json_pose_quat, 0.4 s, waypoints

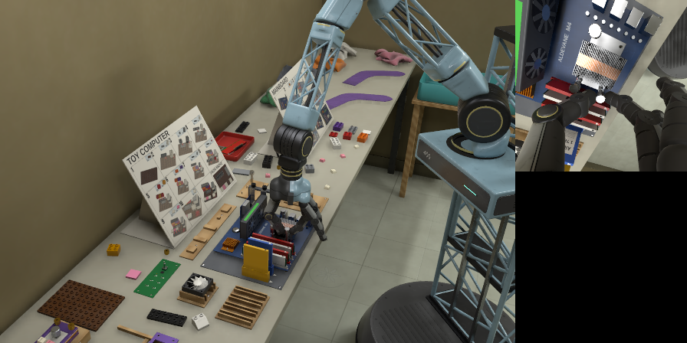R 604 -55 65, 1 -1 -100, -94 34 -1, 11, tips 0 -19 175, 30 95 176, 0 15 178, -30 101 174. Camera 1098 1171 1015, -27 -82 -50, -95 30 1
{"arm": {"position": [0.604, -0.055, 0.065], "rotation": [0.002, -0.577, 0.817, -0.006], "gripper": 0.011, "thumb": [0.000, -0.019, 0.175], "index": [0.030, 0.095, 0.176], "middle": [0.000, 0.015, 0.178], "ring": [-0.030, 0.101, 0.174]}}

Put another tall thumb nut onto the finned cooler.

{"arm": {"position": [0.605, -0.055, 0.065], "rotation": [-0.001, -0.346, 0.938, -0.011], "gripper": 0.000, "thumb": [0.000, -0.013, 0.173], "middle": [0.000, 0.005, 0.174], "ring": [-0.030, 0.100, 0.174]}}
